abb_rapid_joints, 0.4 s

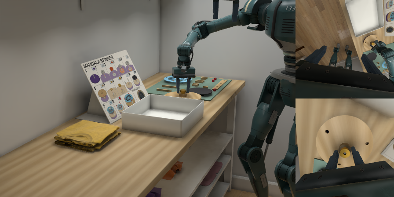R joints 60 50 -78 90 -110 79 -27, 475 -280 76, 0 -1 -100, 92 -39 0, 40. L joints 128 10 -110 62 -51 97 -132, 507 51 477, 0 0 -100, 0 -100 0, 110. Torso joints 447. Base. Camera 1766 1499 668, -50 -82 -28, -86 52 0
T_ROB_R: MoveAbsJ [60.3,49.6,-78.3,90.0,-109.6,79.3,-26.7], vmax, fine, tool0;
T_ROB_R: g_MoveTo 40.3;
T_ROB_L: MoveAbsJ [127.8,9.6,-110.3,62.3,-51.5,97.0,-131.6], vmax, fine, tool0;
T_ROB_L: g_MoveTo 110.0;
Set_torso [447.1];
Set_base [0.0,0.0,0.0];

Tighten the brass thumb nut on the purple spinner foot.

T_ROB_R: MoveAbsJ [63.0,49.9,-82.2,90.1,-108.2,77.7,-77.6], vmax, fine, tool0;
Set_base [-0.1,0.1,0.0];
